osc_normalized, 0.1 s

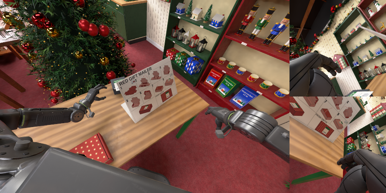R 421 -226 218, 6 -19 -98, 91 41 -2, 79, tips 13 -6 104, 18 85 105, 3 85 105, -11 85 102, -23 85 87. L 486 379 165, 76 -33 -57, -61 -5 -79, 51, tips 13 -8 105, 20 -70 106, 5 -73 105, -8 -34 55, -18 -33 50. Base. Head 15 52. Camera 126 21 683, 60 16 -78, 26 -97 0

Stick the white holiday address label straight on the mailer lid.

[0.000, 0.000, 0.000, 0.000, 0.000, 0.000, -0.97, 0.000, 0.000, 0.000, 0.000, 0.000, 0.000, 0.000, 0.000, 0.000, 0.000, 0.000, 0.000, 0.000, 0.000, 0.000, 0.086, -0.045, -0.081, 0.000, 0.000, 0.000, 0.21, 0.000, -0.008, 0.000, 0.000, 0.011, 0.000, 0.000, 0.023, 0.000, 0.000, 0.000, 0.000, 0.000, 0.000, 0.000, 0.000, 0.000, 0.000, 0.000, 0.000]
